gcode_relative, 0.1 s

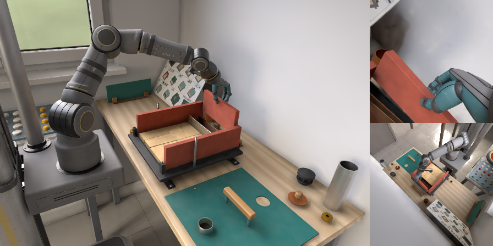R 615 -9 195, 6 0 -100, 100 -3 6, 13, tips 13 25 105, 17 51 106, 3 51 105. Base. Camera 7 -748 601, 45 75 -48, 87 -50 4

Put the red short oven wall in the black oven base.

G91 G1 X0.1 Y0.4 Z-9.0 A0.0 B0.0 C0.0 S0.0
